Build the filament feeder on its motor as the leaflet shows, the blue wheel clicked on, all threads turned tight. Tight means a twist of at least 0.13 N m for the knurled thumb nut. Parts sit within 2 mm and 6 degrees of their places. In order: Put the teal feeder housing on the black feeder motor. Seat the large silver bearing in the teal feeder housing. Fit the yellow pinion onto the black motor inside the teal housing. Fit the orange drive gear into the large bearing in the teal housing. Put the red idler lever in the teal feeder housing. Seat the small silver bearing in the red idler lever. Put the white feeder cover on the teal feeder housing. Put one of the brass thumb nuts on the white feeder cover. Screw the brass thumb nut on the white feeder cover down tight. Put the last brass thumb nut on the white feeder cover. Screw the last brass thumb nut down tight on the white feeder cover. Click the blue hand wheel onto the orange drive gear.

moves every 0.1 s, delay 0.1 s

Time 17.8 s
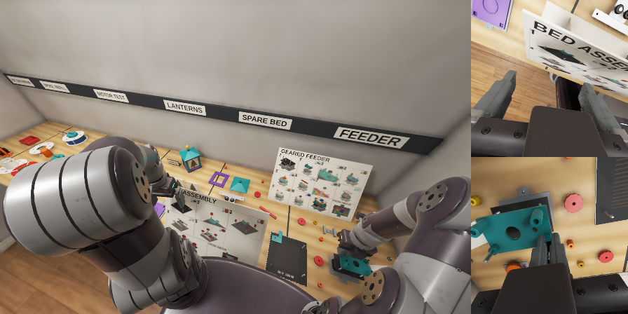C544 R601674296500600499406500533007e582554276 L438631326500600501600500491094e462535274

R500521500
R499516500
R499509500
R500504500
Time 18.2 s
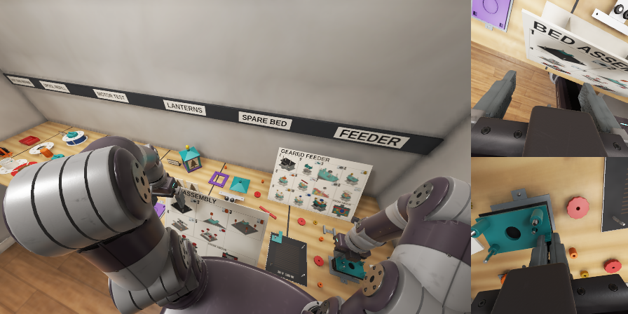C544 R601682296500600499406500533007e585559280 L438631326500600501600500491094e461535274

hold
hold
hold
R499501500500500500510
R499501500500500500509
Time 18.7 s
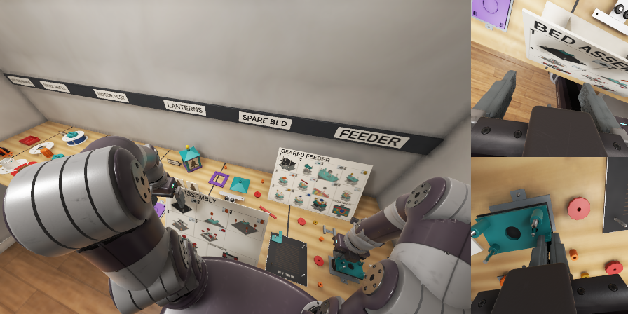C544 R601683296500600499406500533007e586559280 L438631326500600501600500491094e461535274

hold
hold
hold
hold
R500495499
